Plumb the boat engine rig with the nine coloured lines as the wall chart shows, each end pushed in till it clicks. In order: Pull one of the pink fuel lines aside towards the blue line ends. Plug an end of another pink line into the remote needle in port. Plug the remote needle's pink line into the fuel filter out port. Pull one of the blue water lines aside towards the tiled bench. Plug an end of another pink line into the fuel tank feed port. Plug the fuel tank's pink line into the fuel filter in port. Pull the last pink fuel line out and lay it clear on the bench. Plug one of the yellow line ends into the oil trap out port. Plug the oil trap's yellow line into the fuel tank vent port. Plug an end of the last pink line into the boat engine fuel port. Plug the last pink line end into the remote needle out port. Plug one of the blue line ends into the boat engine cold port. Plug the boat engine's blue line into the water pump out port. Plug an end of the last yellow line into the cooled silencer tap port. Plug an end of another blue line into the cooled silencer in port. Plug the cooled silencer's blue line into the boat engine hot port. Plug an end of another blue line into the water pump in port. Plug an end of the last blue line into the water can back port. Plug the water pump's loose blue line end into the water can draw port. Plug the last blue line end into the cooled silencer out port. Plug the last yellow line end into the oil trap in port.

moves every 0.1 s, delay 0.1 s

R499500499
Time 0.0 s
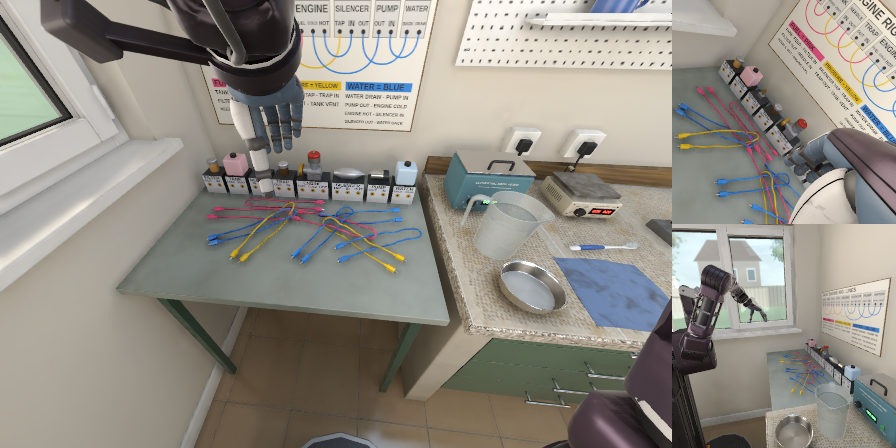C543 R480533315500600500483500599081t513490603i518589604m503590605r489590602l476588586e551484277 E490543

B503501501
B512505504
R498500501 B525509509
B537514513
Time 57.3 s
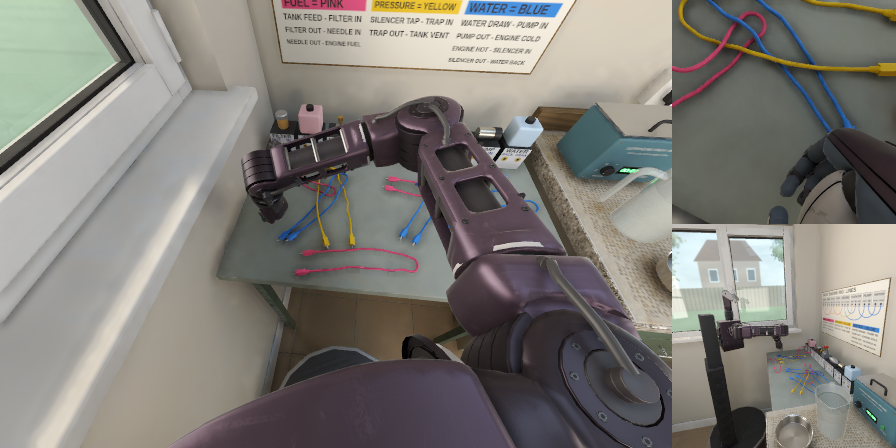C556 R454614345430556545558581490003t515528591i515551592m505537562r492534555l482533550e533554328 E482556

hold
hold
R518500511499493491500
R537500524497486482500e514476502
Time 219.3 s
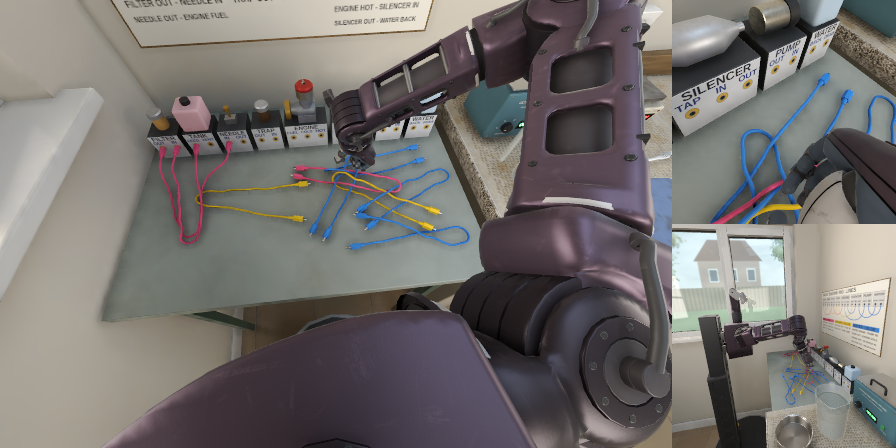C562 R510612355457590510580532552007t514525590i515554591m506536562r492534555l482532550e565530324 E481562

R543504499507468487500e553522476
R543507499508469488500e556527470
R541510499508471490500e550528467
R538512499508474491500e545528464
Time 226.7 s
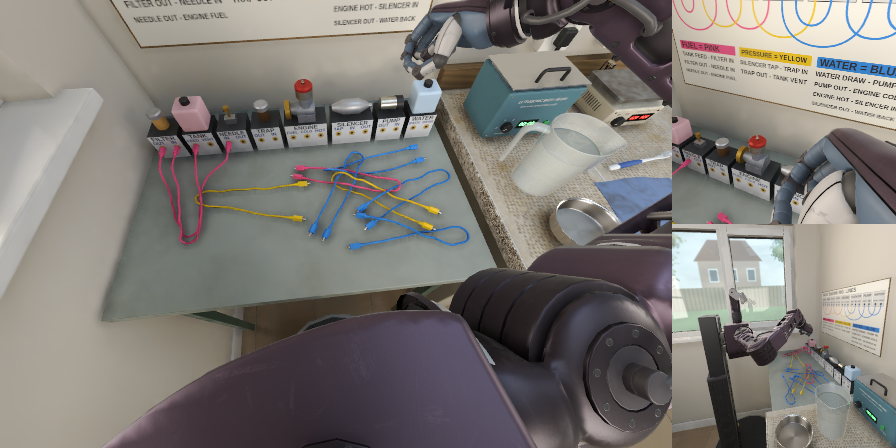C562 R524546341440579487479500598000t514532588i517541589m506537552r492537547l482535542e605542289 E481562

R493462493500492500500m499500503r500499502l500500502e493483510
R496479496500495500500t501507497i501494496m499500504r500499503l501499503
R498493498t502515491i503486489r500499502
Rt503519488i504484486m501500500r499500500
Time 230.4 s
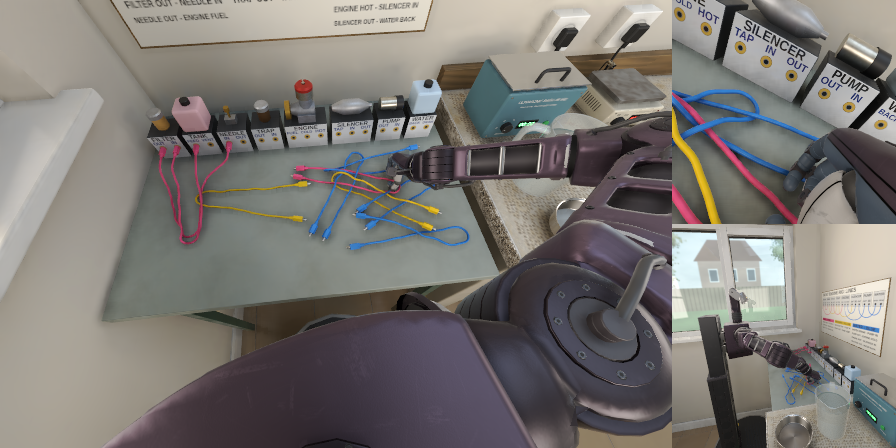C562 R534629354476597500499500600012t514521591i514557592m506536562r492534556l482532550e596553302 E481562

hold
hold
hold
Rt500505500i500495500
hold
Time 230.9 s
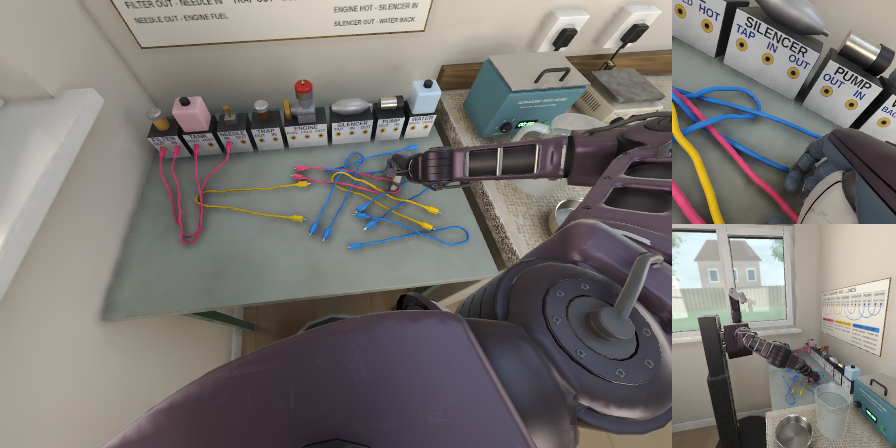C562 R534630354475597499499500600012t515522590i514557592m506536562r492534556l482532550e596553303 E481562

Ri501495500
Ri501495500
Ri501495500
Rt500504500i500495500
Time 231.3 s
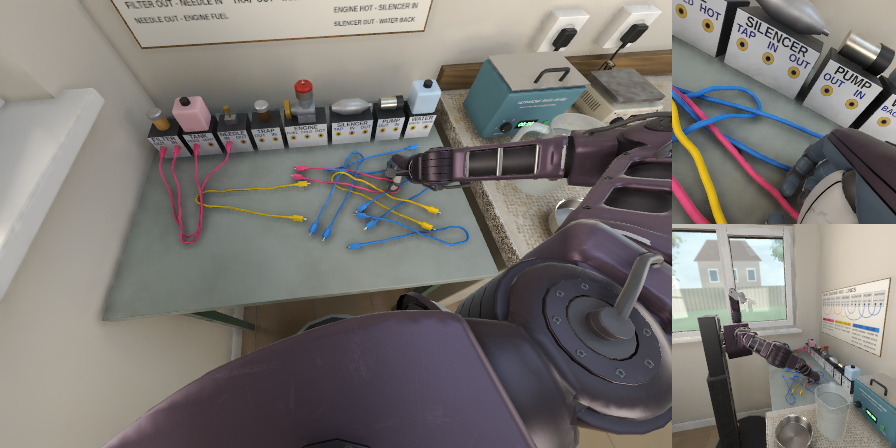C562 R534630354475597499499500600007t515524591i515550592m506536562r492534556l482532550e596553303 E481562

Rt500499500i501495500
Ri501495500
Ri501495499
Ri500495498
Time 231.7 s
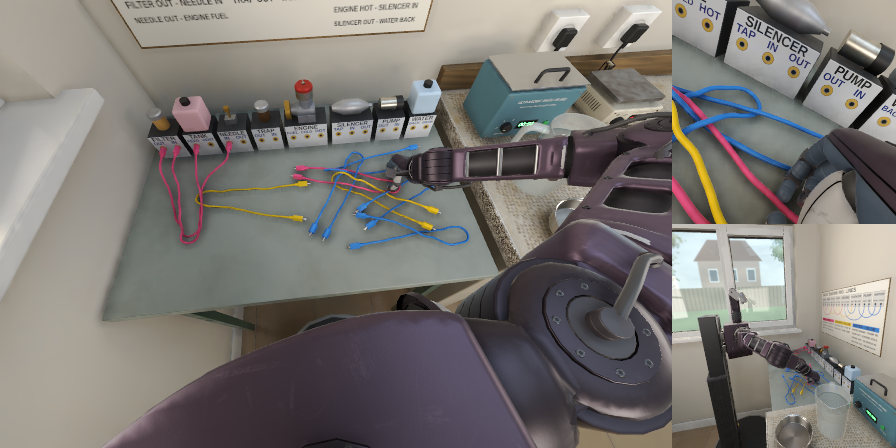C562 R534630354476597499499500600004t515523591i516544592m506536562r492534556l482532550e596553303 E481562

Rt500501500i500499499
Rt501511496i502492494m500500499r500500499l500501499
Rt502520491i504485488m500500497r500500497l501500498
Rt503524487i505482484l501500498
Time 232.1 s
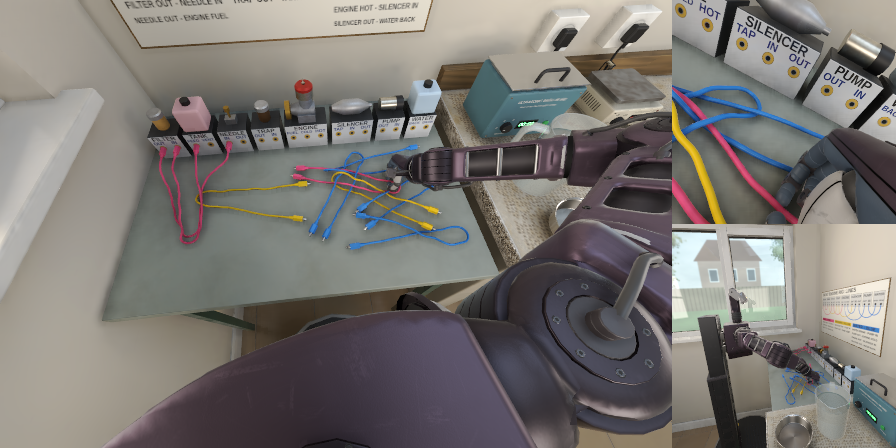C562 R534630354476597499499500600000t515526590i517540590m506536561r492534555l482533549e596553303 E481562

Rt503523487i505482484m500500497r500500498l501500498
Rm500500497r500500498l500500498
Rr500500498l500500498
Rt503523486i505481483m500500497r500500498l500500498
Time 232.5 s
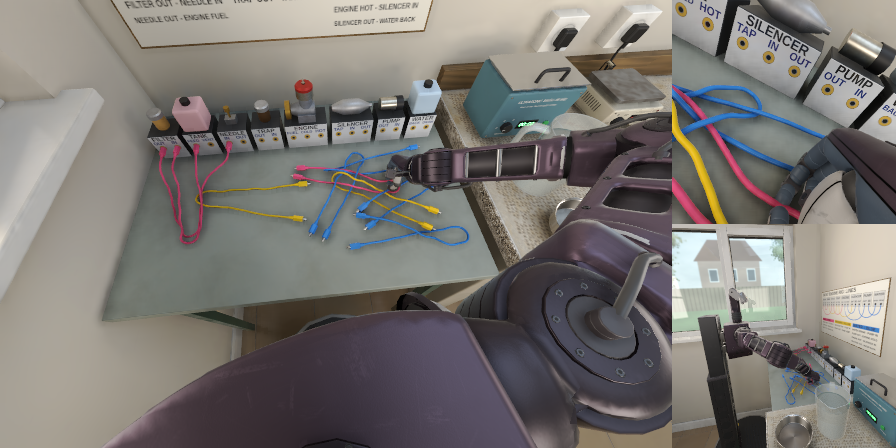C562 R534630354476597499499500600000t515527589i517540590m506536558r492534552l483533547e596553303 E481562

Rr500500498l500500498
Rm500500498r500500498
Rm500501498r500500498l500501498
Rr500501498
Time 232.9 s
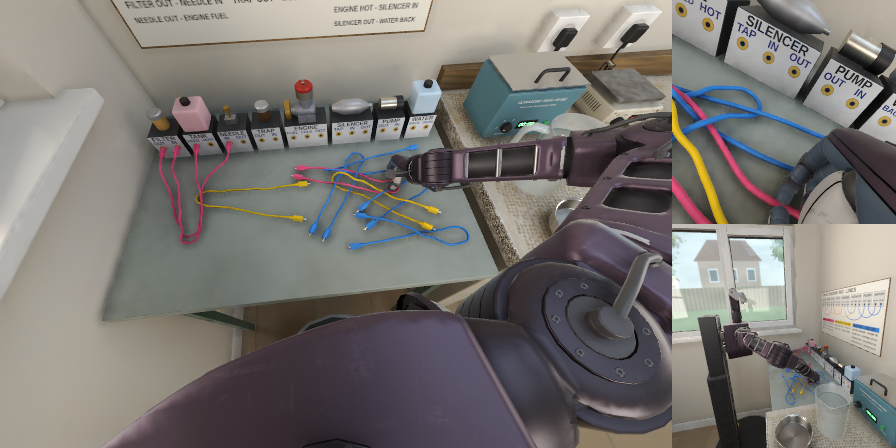C562 R534630354476597500499500600000t515528590i516540590m506537554r492534548l482534544e596553303 E481562

hold
Rm500501499l500501499
Rr499501499
R500498500
R500492500r500501499l500501500
R500485500r500501500
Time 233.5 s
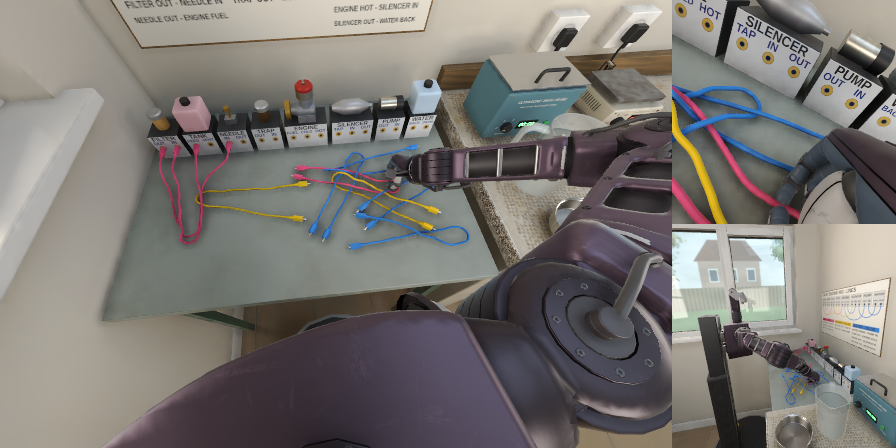C562 R534629354476597500499500600000t515528590i516540591m506538553r491535547l482535543e596553302 E481562

R499478500t503521487i505482484
R499473499t502517491i503485488m500500499r500501499l500500499
R499472499t501512494i502489492
R499481499
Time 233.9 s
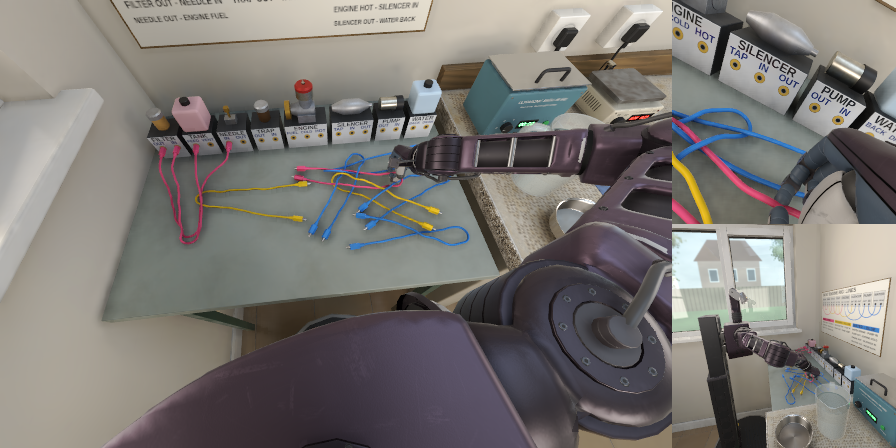C562 R534619354476597500499500600000t514528590i517540591m506538552r492536546l481535542e599550299 E481562

Rt501512494
Rt502514494i503488491m500500501l500500501
Rt502516492i503486489
Rt503519490i504484487r500500501
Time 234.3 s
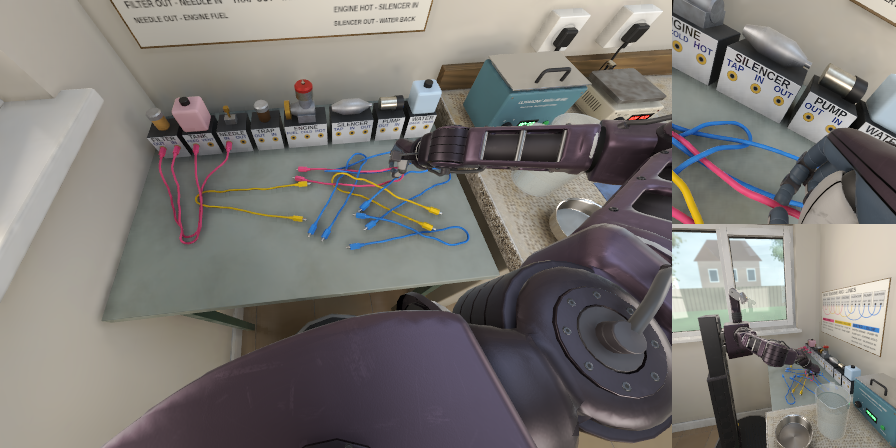C562 R534617354476597500499500600000t514527590i516540591m506538552r492536546l481535542e599550298 E481562

R498486497500497505500t503521487i505482484
R495465493499492512500t503523486i505481482
R493448489498488518500t503524485i505480481
R491442488498487520500
